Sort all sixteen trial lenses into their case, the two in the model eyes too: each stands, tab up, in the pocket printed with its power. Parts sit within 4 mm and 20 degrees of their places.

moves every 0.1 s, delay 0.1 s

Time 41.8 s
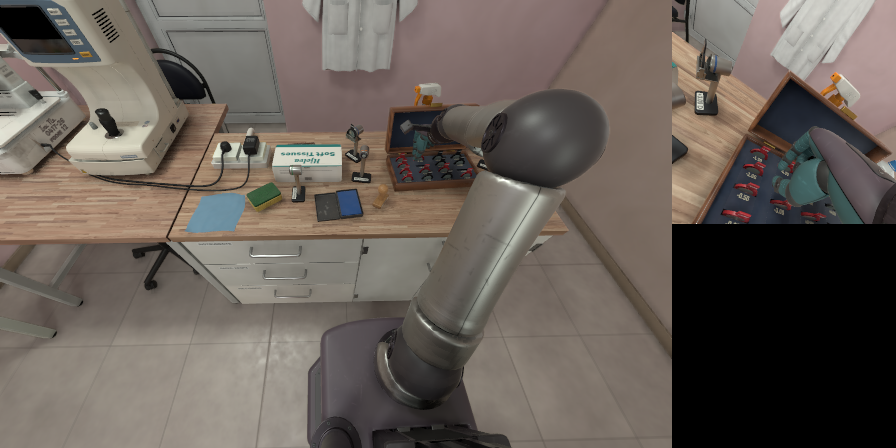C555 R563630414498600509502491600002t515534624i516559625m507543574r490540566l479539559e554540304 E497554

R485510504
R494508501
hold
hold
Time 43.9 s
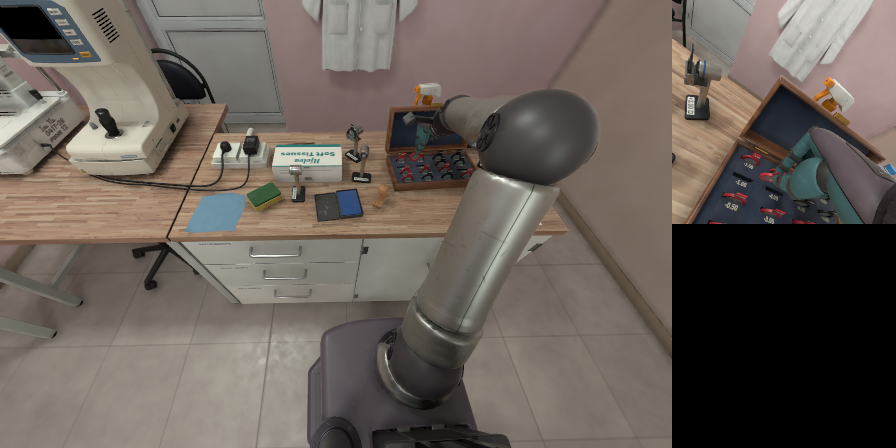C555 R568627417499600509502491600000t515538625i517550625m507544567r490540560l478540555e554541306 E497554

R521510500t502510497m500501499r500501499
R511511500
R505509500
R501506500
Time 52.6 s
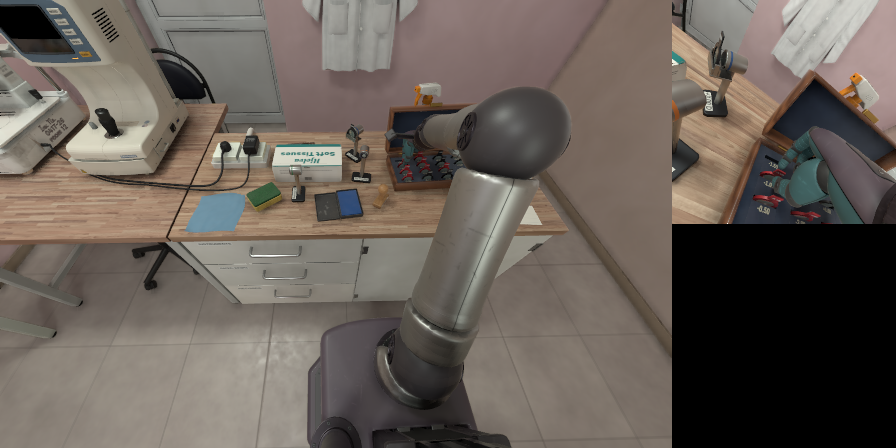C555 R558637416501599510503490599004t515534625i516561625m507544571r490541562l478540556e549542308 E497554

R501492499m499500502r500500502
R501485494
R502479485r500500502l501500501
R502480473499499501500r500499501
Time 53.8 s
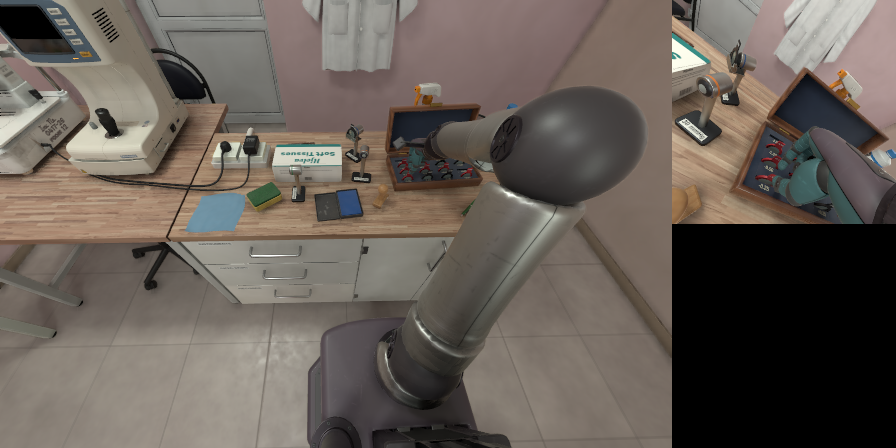C555 R560633400500600509502491600002t515535624i516559625m506544574r490540566l478539559e551535295 E497554

hold
hold
R500506499500500501500t500505500i500496500
R501512499
R501513499t500505500i501495500
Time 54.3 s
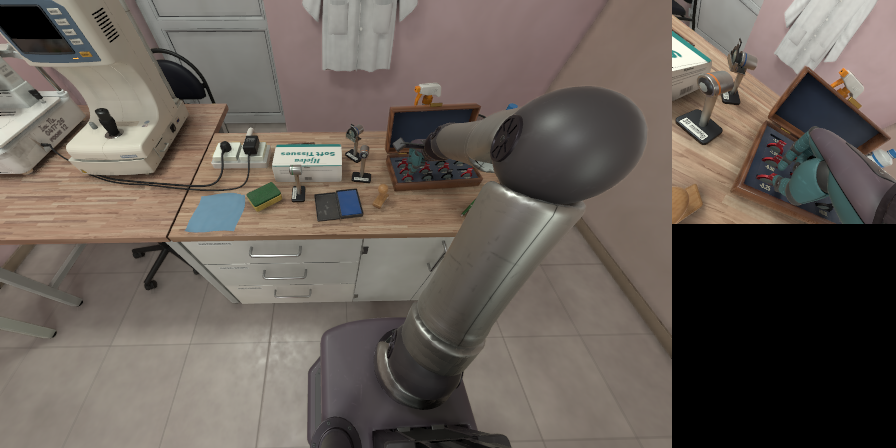C555 R560634400499600508502492600000t515537624i516558626m506544574r490540566l479539559e551536296 E497554

Rt500505500i501495500
Ri501495500
Rt500503499i500497499
R500495499t501505497i501494497m501500497r500500497l500500498
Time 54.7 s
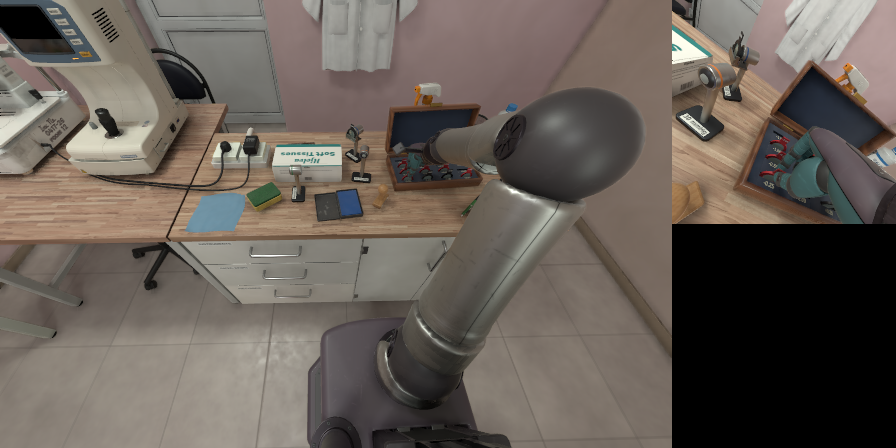C555 R560637400499600508502492600000t515540625i517555626m506544574r490540566l479539559e553537297 E497554

R500489499i501495497
R500476501t501510497i501494498m500500497r500500497l501500497
R500466504t501511498m500500497r500500497
R498459517t501509499m500500497l501500498
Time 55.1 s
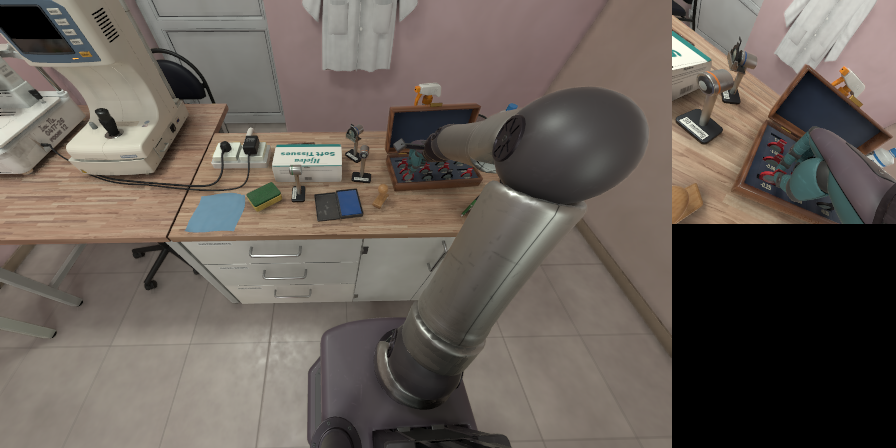C555 R560633400499600508502492600000t515541624i517553626m506544571r490540563l479539557e552536296 E497554

R498459531
R495472544t501507498i501491497m500500497r500501498l500501498
R495487550500500499500
R495504547
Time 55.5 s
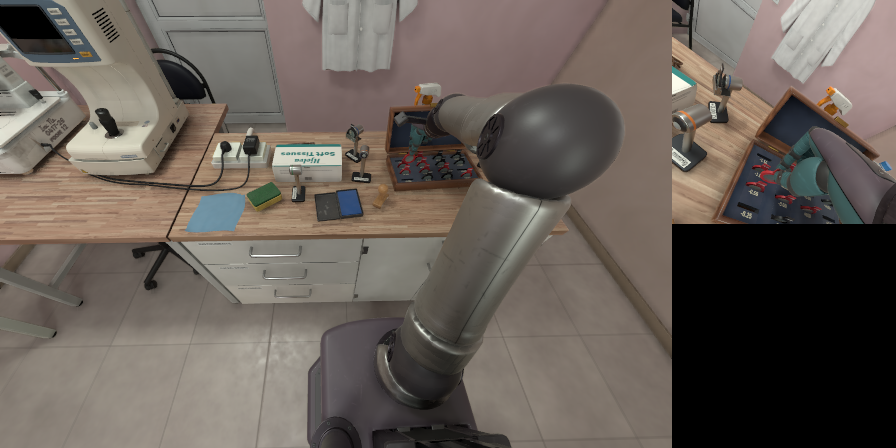C554 R559622410499600508502492600000t515542625i516554626m506544567r490540561l479540554e549536298 E497554

R497514539
R498520526r500501499
R499522515
R499518507
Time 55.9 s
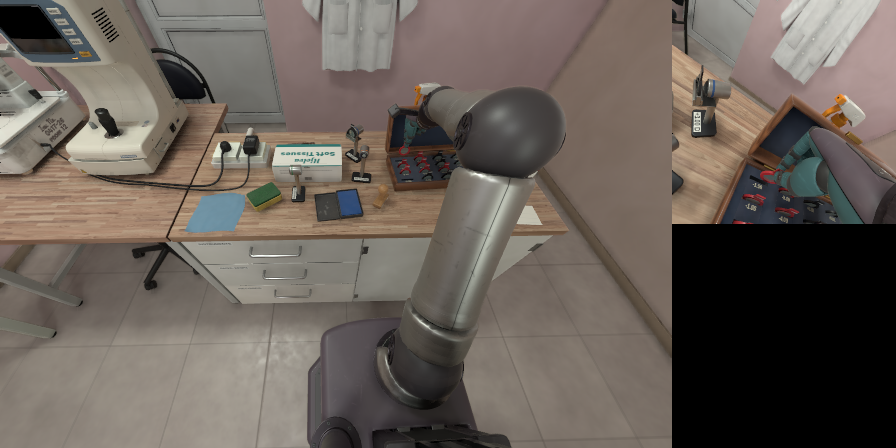C555 R558625422500600508502492600000t515541625i516554626m506544566r490541560l479540554e548542309 E497554

R499513502
R500507500
hold
hold
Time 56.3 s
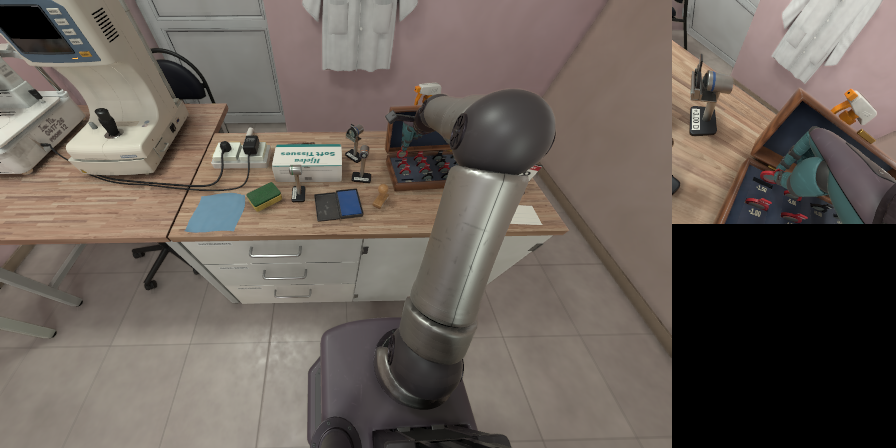C555 R557630424500600508502492600000t515541625i516554626m506544566r490541559l479540554e549544312 E497554

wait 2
R500500498501499500500
R500502497
R500504497
R500507498
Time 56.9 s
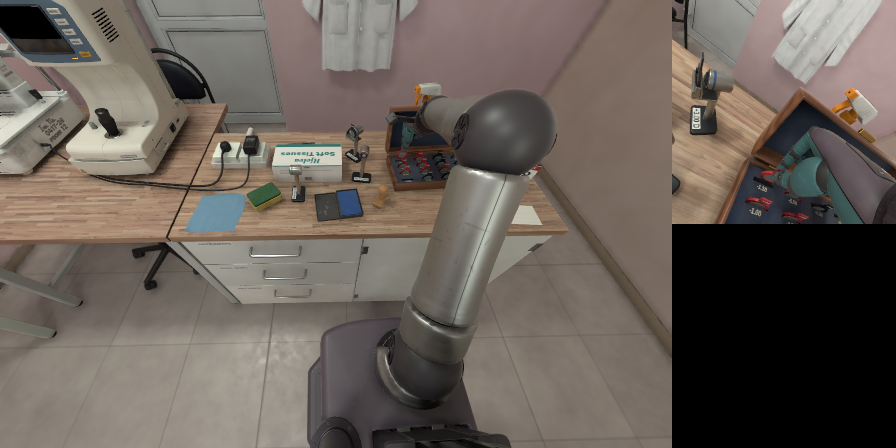C555 R558631424500600509501491600000t515541625i516554626m506544566r490541559l479540554e549544312 E497554

R500510498
R500513499
R500513499
R500512499
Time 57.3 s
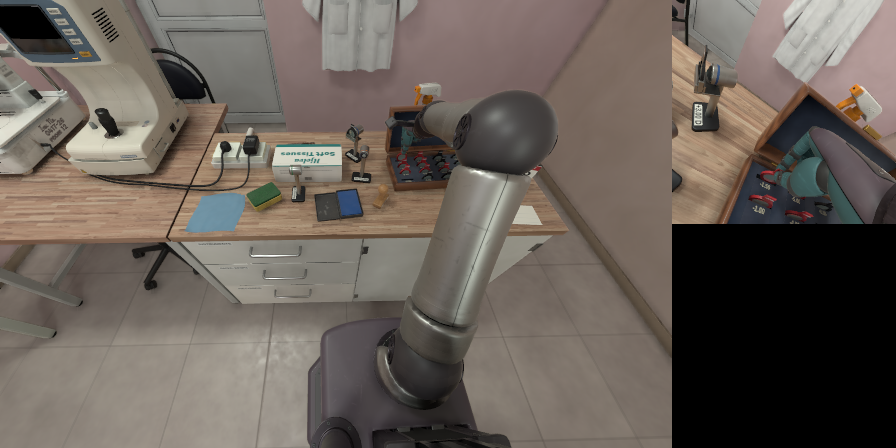C555 R557634423500600509501491600000t515541625i516554626m506544566r490541559l479540554e550545313 E497554

R501507499
R501503499
hold
hold
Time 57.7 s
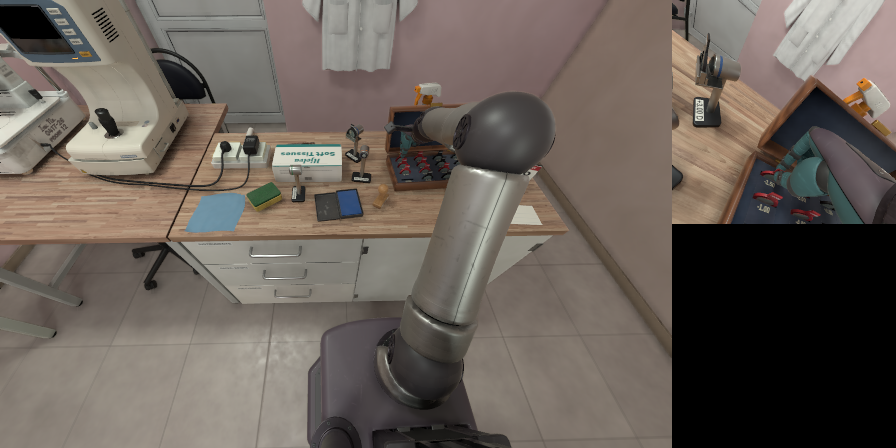C555 R558637423500600509501491600000t515541625i516554626m506544566r490541559l479540554e551546314 E497554

Rt501505498i501494498
Rt500502499i500498499
Rt500499500i500501500
Rt500497500i500503500
Rt500495500i499505500
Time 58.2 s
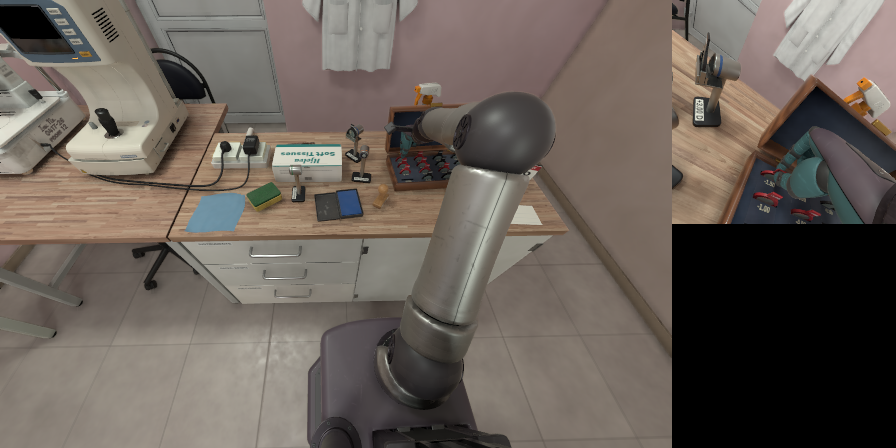C555 R558637423500600509501491600000t515540625i516555626m506544566r490541559l479540554e551546314 E497554

Rt500494500i499505500m500499503r500500502l500500502
Rt500496500i499503500m500498504r500498503l500498503
Rm500498504r500498504
Rm500500502l501499503
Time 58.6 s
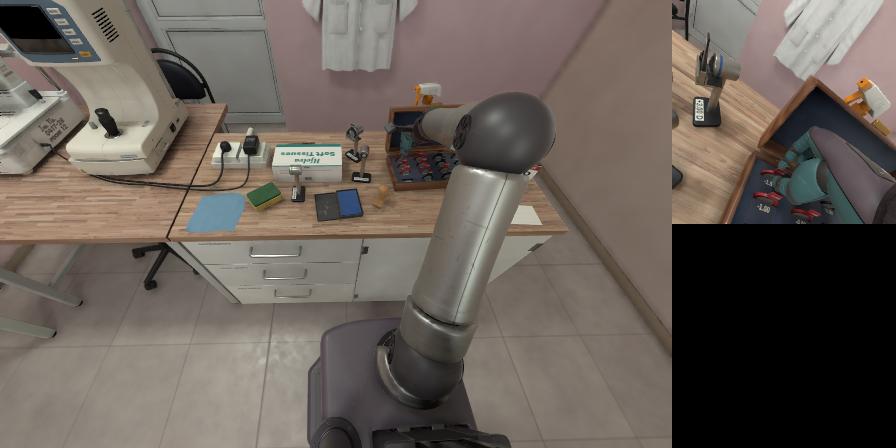C555 R558637423500600509501491600001t515535625i515560626m506542569r490540562l478539556e551546314 E497554

Ri500499500m500500502r500500502
Rm500500502r500500502
R500495499m500500502l500500501
R500489498m500501502r500500502l500500501
R501481490r500501501
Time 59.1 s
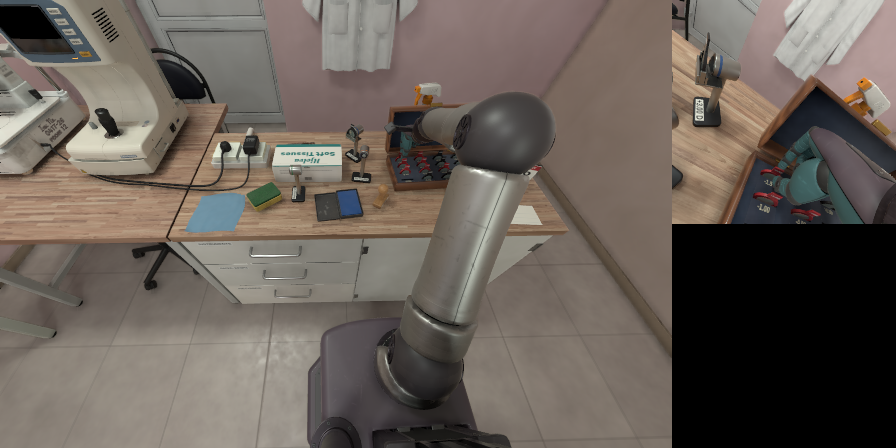C555 R558637423500600509501491600001t515535625i516559626m507542572r490539565l479539559e551546314 E497554

R502477480
R504482469m500501501
R504490463
R503500465499500501500
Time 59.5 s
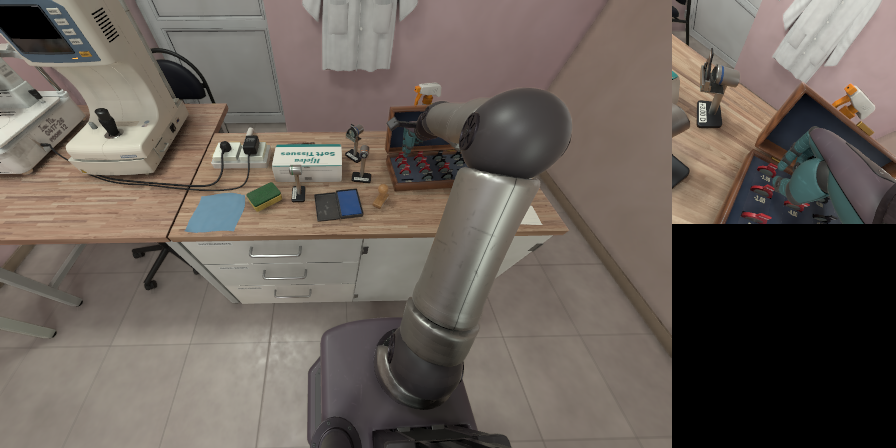C555 R558631418500600509501491600001t515535625i516559626m507543574r490540566l479539559e550542308 E497554

R503506471
R502509481
R501509490
R501506496
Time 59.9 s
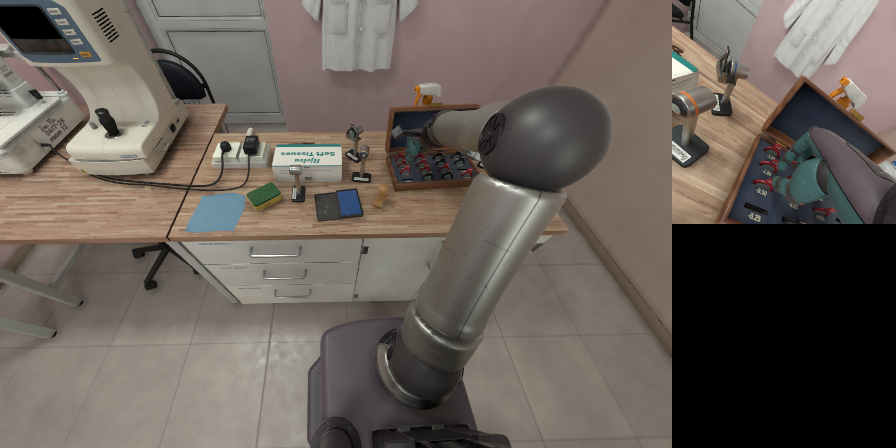C555 R559632409499600509501491600002t515535625i516559626m507544574r490540566l479539559e551538301 E497554

hold
hold
hold
R500506499t500506500i501493500
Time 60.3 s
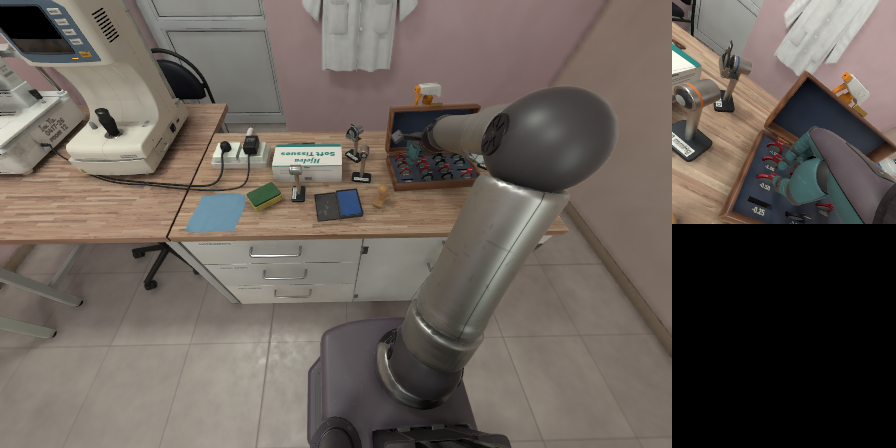C555 R559634408499600509501491600002t515535625i516559626m507544574r490540566l479539559e552538301 E497554

R500512500
R500513500t500506500i501493499
Rt501504499i501494498
Rt501508497i501492497m500500498r500500498l500501499
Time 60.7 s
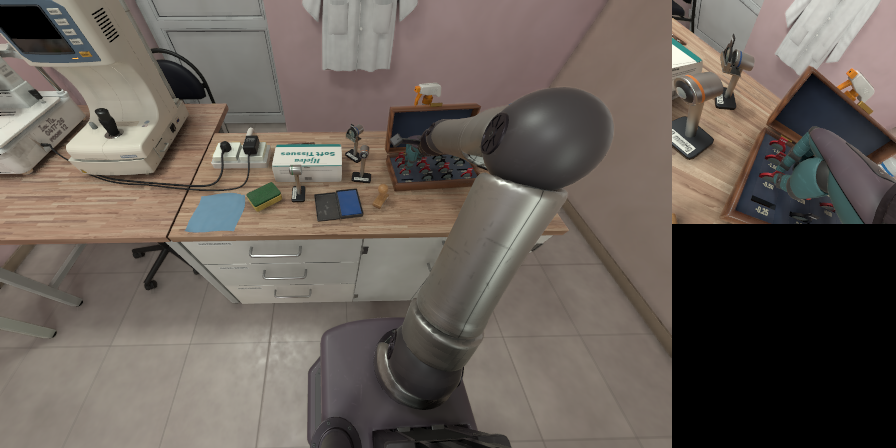C555 R559637408499600508501492600000t514538625i516553626m507544574r490540566l479539559e553539303 E497554

Rm500500497r500500497l500500497
R501496499i501493498m500500497
R501490498m500500497r500500497l501500497
R501480497m500500497r500500497
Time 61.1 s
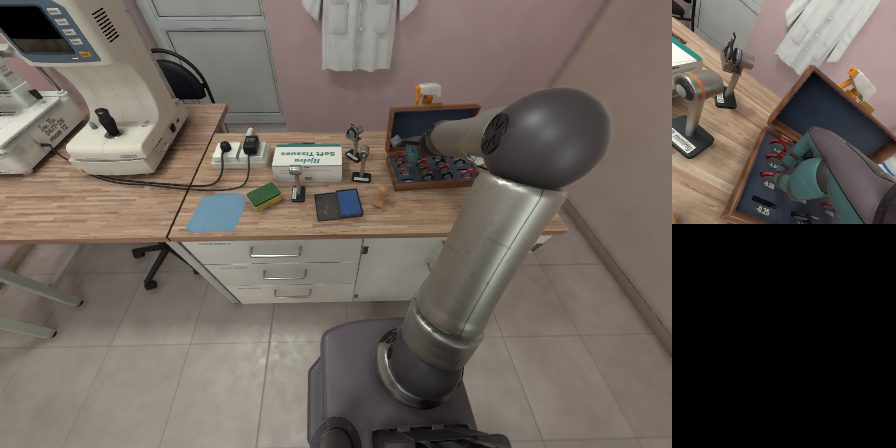C555 R559637408499600508501492600000t515539624i516552626m507544571r490540563l479539557e553539303 E497554

R500473494
R501474487m500500497r499501498l500501499
R501480479500500499500
R501492477
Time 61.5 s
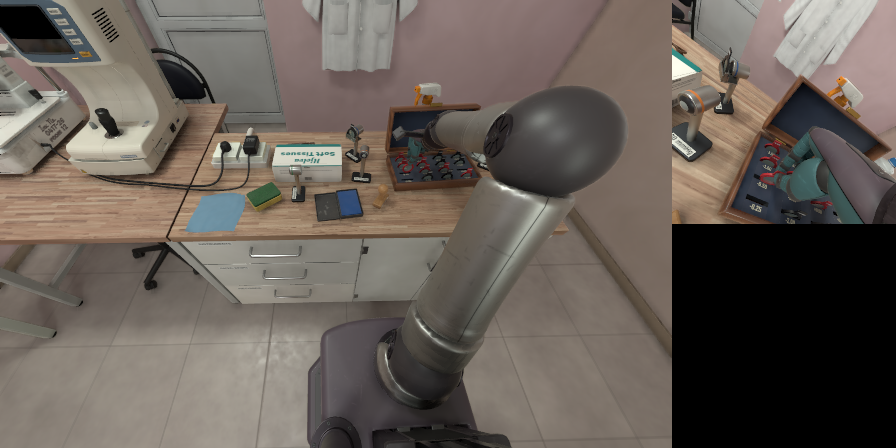C555 R559630407499600509501491600000t514539625i517551626m507544568r490540560l479539555e551537299 E497554

R501502480
R501507488
R501508494
hold
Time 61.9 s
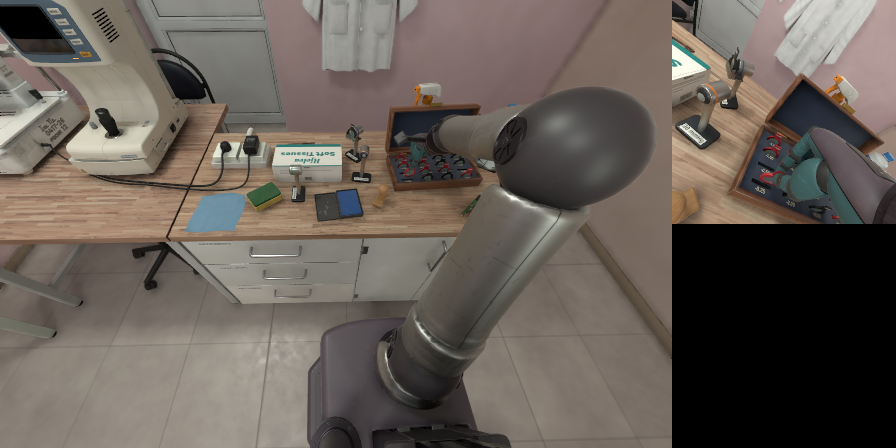C555 R560629400500600509501491600000t514539625i517551626m507544567r490541560l479540554e551535294 E497554

hold
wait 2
R500501500500502502500
R501503500500504504500
R501505500500504504500
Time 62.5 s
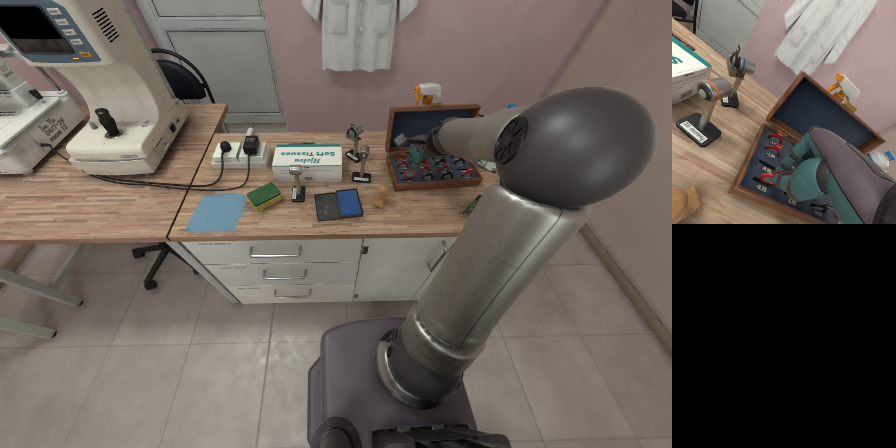C555 R560631400500600508501492600000t514539625i517551626m507544567r490541560l479540554e551535294 E497554

R501507500
R500510499
R500513499
R500513499
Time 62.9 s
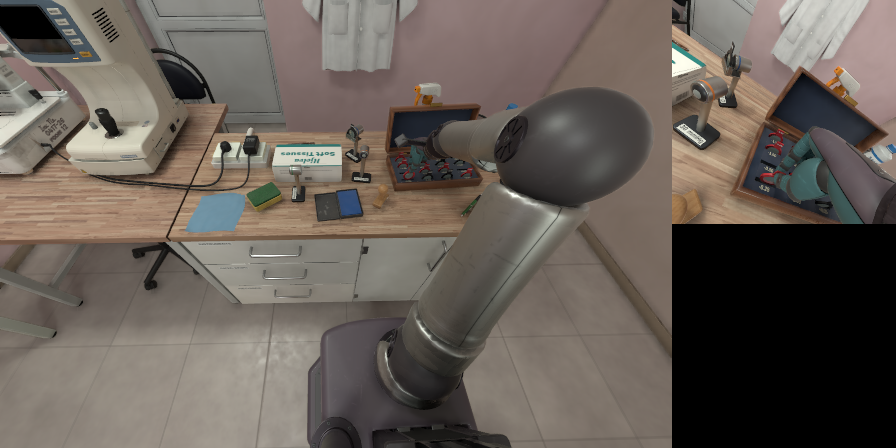C555 R560632400496600508505492600000t514539625i517551626m507544567r490541560l479540554e552536295 E497554

R501512499t502508498i501494498r500501499l500500499
R501508499
hold
hold
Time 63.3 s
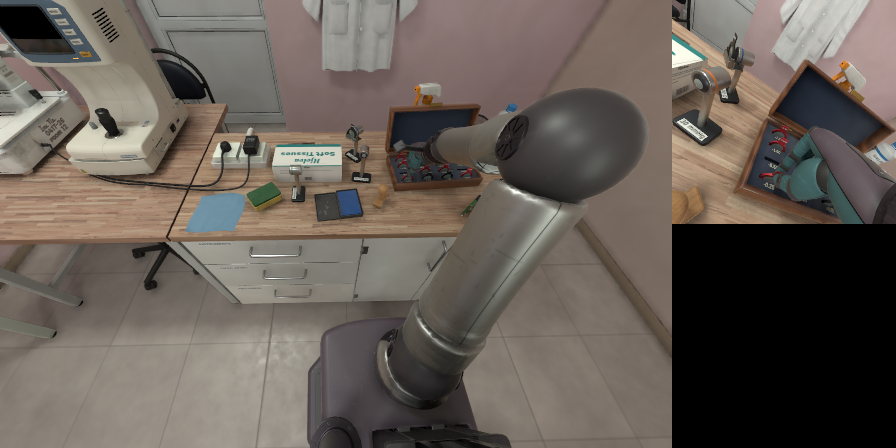C555 R560637400496600508505492600000t515538625i517551625m507544567r490542559l478540554e553537297 E497554

hold
Rt501504499i500498500
Rt500499500i500501500
Rt500498500i500502501
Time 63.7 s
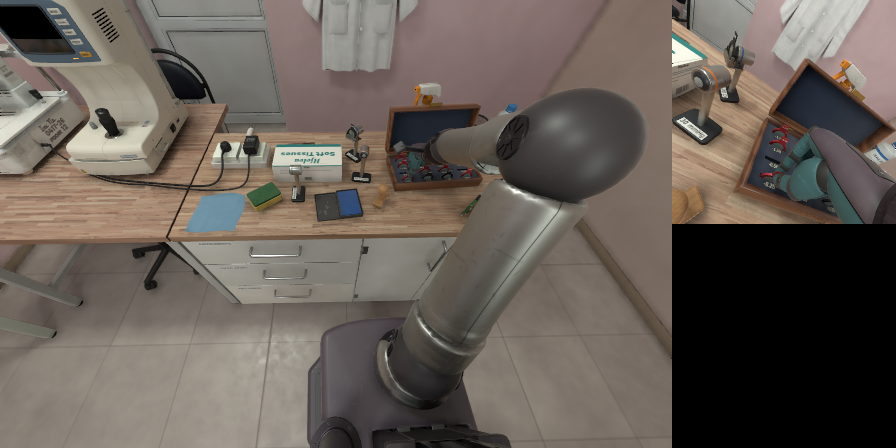C555 R560637400496600508505492600000t515538625i517551625m507544567r490542559l478540553e553537297 E497554

Rt500495500i499503501
Rt501493499i499509500m500500502r500500502l500500502
Rt500496500i499507500m500500504l500499504
Rt500500499i499504499m500500505
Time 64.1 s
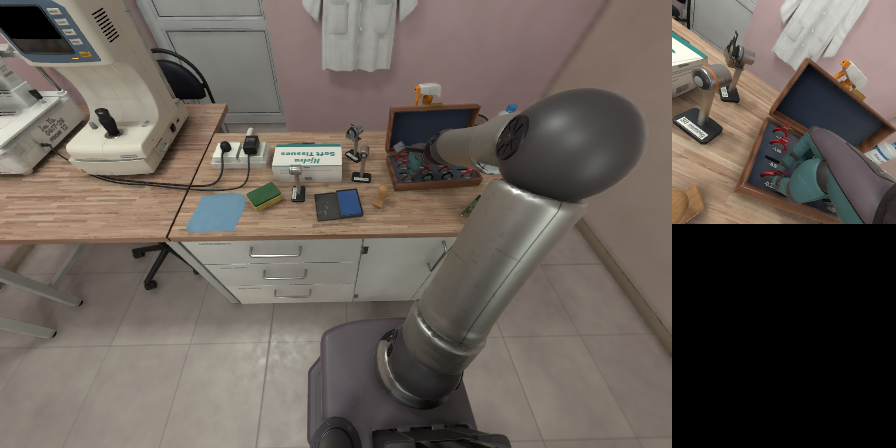C555 R560637400496600508505492600001t515534625i516555626m507544567r490542559l478540554e554537297 E497554

Rt500503500i500501500m500500502r500500502l501499504
R500496500m500500502l501500502
R500491499m500500502r500500502l501500502
R506484500r500500502
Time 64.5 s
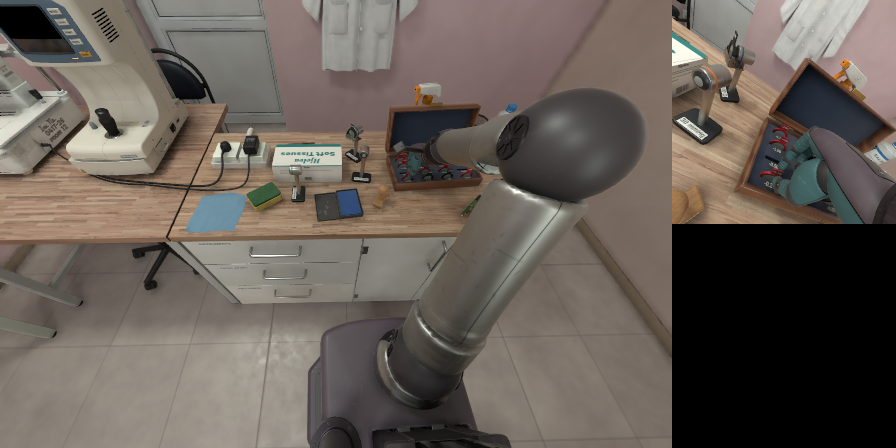C555 R560637400496600508505492600003t515534624i516559626m507544571r490542562l478539558e553537297 E497554

R516479500m500500502
R529480501500499499500
R537486502500498498500r500499501
R539495502500497497500
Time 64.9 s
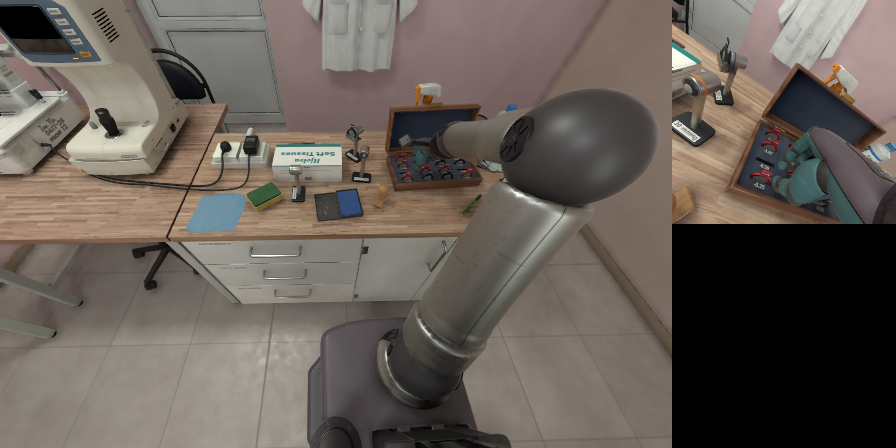C555 R564632401496600508505492600002t515535625i516559626m507544574r490542564l479539559e554536295 E497554

R534503502r500499501
R525508501500498498500r500499501
R514509500
R506508499
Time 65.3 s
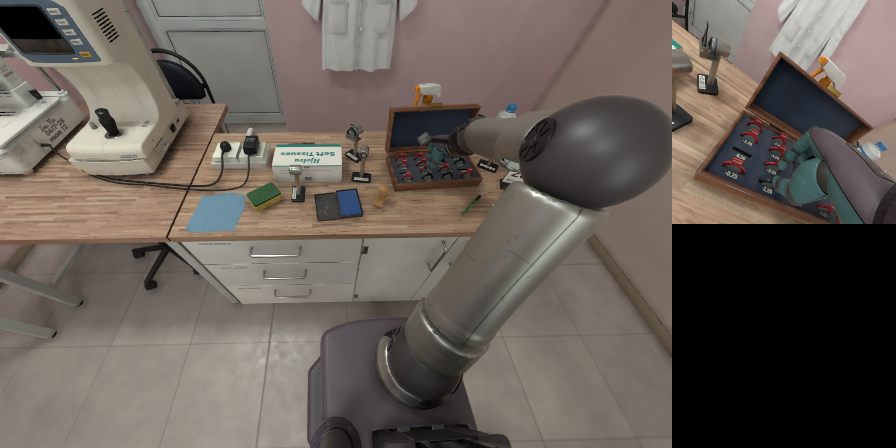C555 R574631402499600508502492600002t515535625i516559626m507544574r490541565l479539560e560538296 E497554

hold
hold
hold
hold
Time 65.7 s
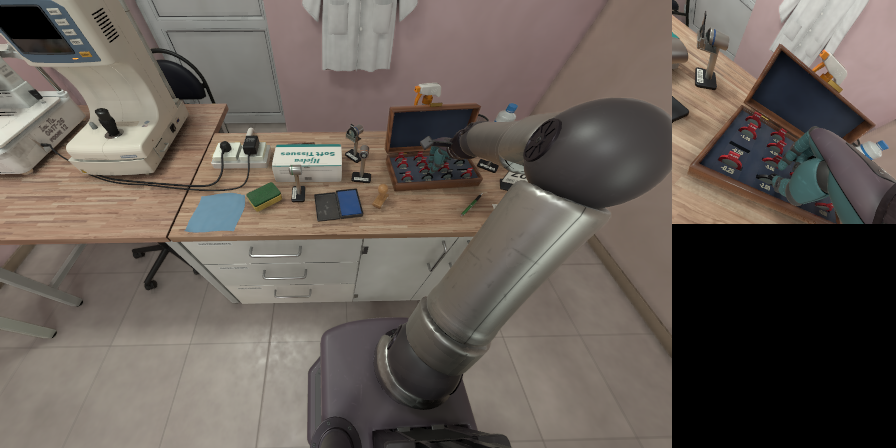C555 R577634402499600508501492600002t515535625i516559626m507544574r490540566l479539560e561538297 E497554

R501506499500500501500t500506500i501493500
R501512499
R501513499t500506500i501492499
R500508499500500501500
Rt501506498i501492498m500500499r500500499l500500499
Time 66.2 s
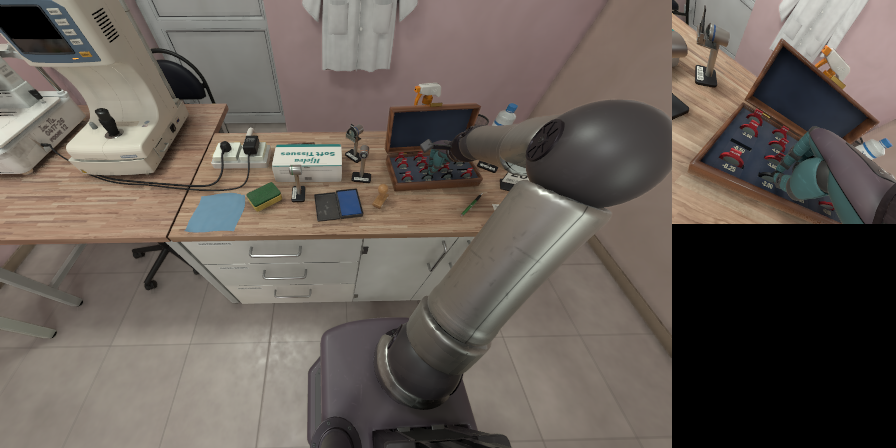C555 R577637402499600508502492600000t515539625i517554626m507544574r490540566l479539560e563539298 E497554

Rt501507497m500500497r500500497l500500497
R500494500t501508497i501492497
R501487500m500500497r500500497
R505474501m500500497r500500497l501501498
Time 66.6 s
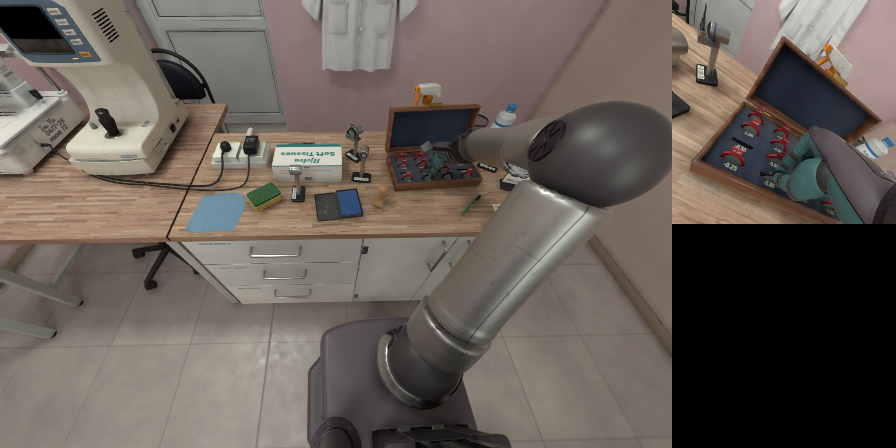C555 R577637402498600508502492600000t515539625i517552626m507544572r490540564l479539558e563540298 E497554

R512464503i501493498m500500497l501501498
R529463509501500499500
R546469514m500500497r500501498l500501498e510506508
R559481518500500499500
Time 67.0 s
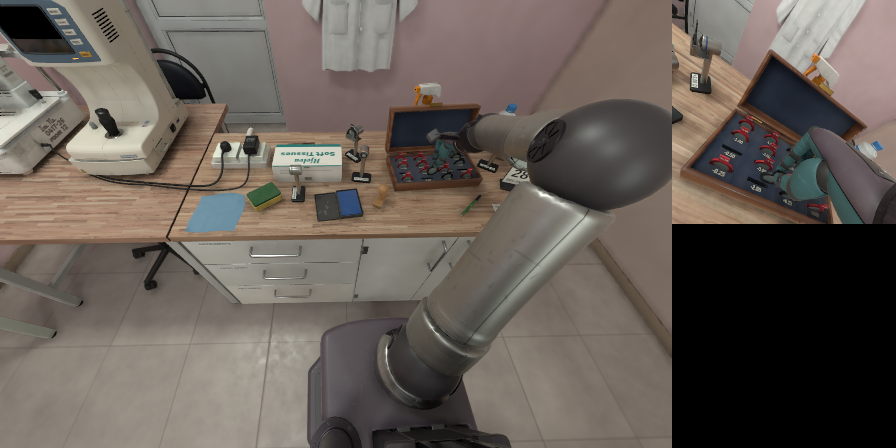C555 R580628403498600508502492600000t515539624i516552626m507544568r490540561l479540555e562538296 E497554

R562492519500500499500
R558502518
R550508515
R538514511
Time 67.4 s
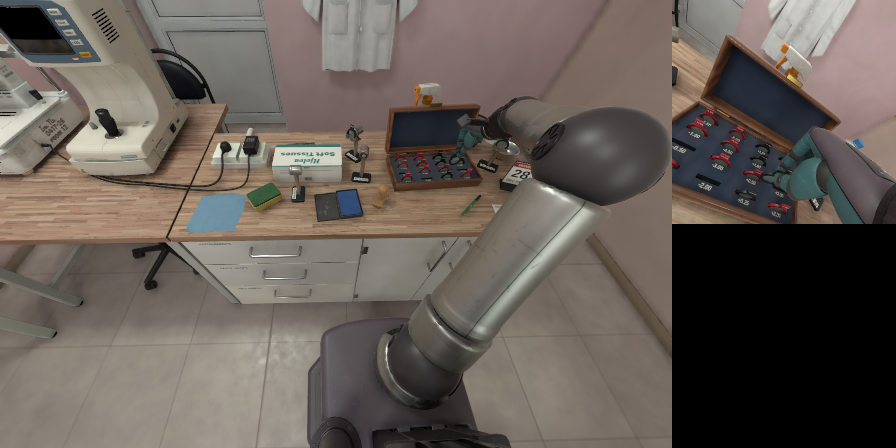C555 R600622408499600508503492600000t515539625i517552626m507544566r490541559l479541553e569541300 E497554

R526517508
R514516504
R506512501
R501507500500500499500
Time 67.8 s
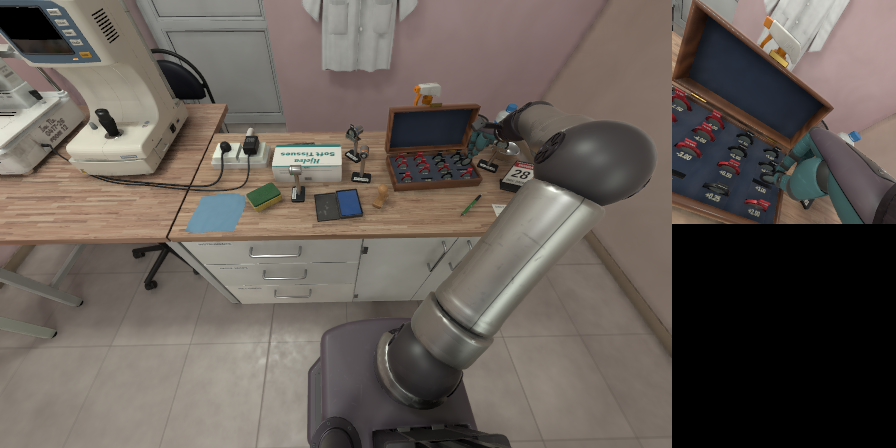C555 R611627411500600508503492600000t515539625i517552626m507544566r490541559l479541553e576548305 E497554

hold
hold
hold
hold
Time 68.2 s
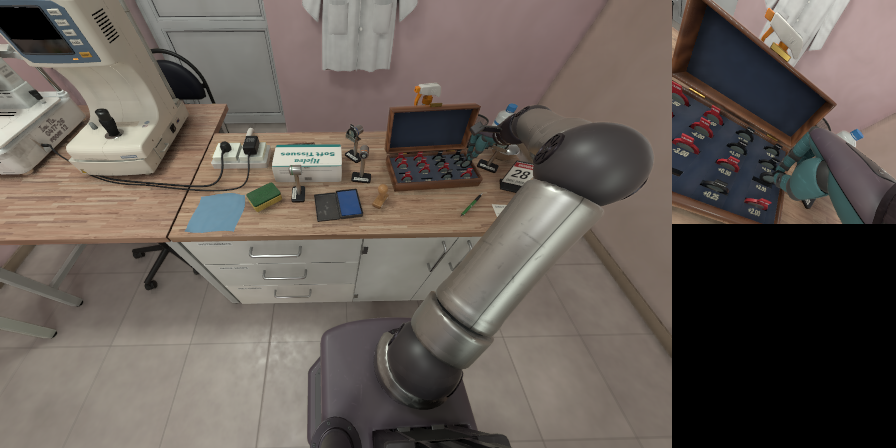C555 R611629411500600508503492600000t515539625i517552626m507544566r490541559l479541553e576548306 E497554

R499500498501501500500
R499501498501502501500
R499504498
R500506499
R500510499
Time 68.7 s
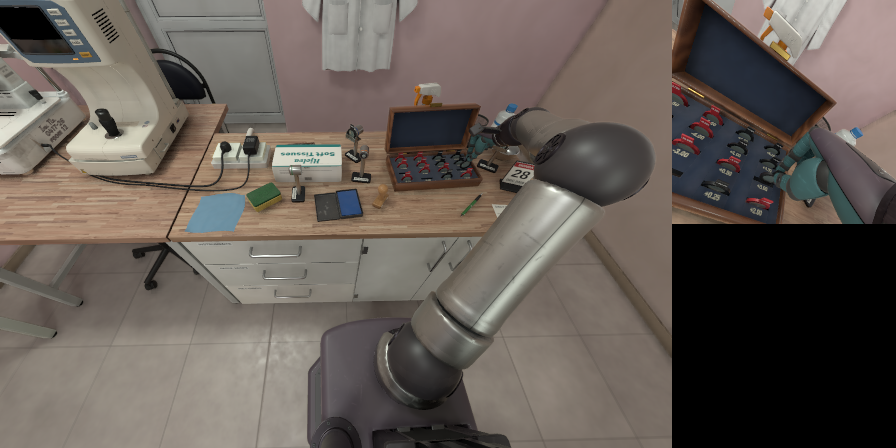C555 R611629411500600509504491599000t515539625i517552626m507544566r490541559l479541553e576548305 E497554

R500512499
R499513499
R499512499
hold
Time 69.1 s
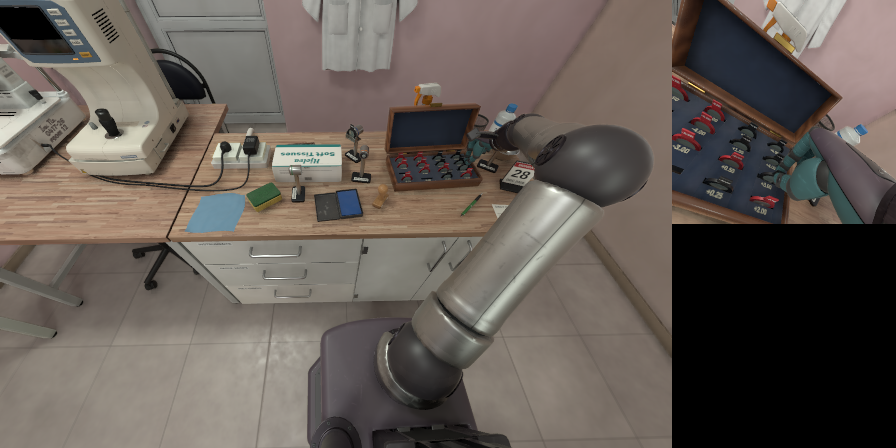C555 R611633411500600509504491599000t515539625i517552626m507544566r490541559l479541553e577549306 E497554

hold
R500500499
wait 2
Rt501504499i501497499
Rt500501500i500501500
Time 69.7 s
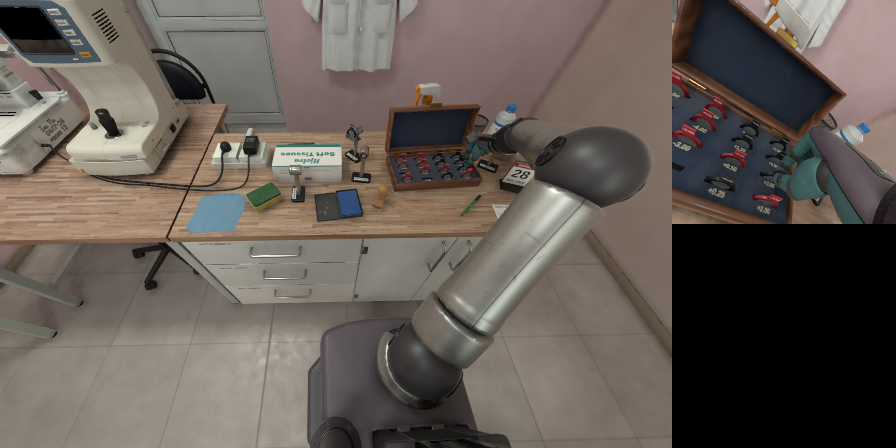C555 R611635411499600509505491599000t515539625i517552626m507544566r490541559l479541553e578550306 E497554

Rt500498500i500502500
Rt500496499i499505500
Rt500495499i498510500m500500502r500500502l500500501
Ri498514500m500500505r500499504l500500503
